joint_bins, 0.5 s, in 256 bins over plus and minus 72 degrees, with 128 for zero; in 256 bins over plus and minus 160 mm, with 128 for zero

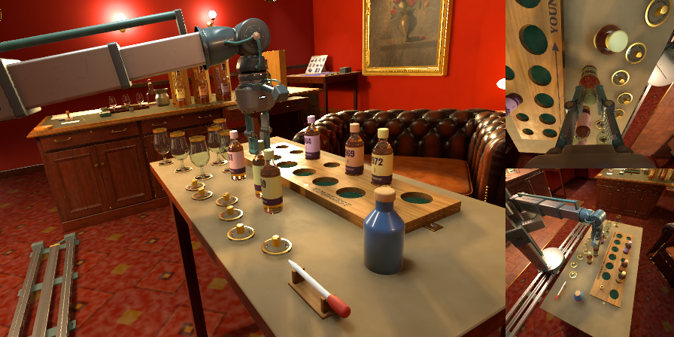R joints 62 97 156 131 0 -97 -107, 402 -654 123, 0 0 -100, -72 70 0, 20. Torso joints 575. Base. Camera -310 -791 309, 93 21 -31, 19 -98 -9

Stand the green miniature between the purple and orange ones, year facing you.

128 131 132 132 128 125 135 0 128 128 128 128
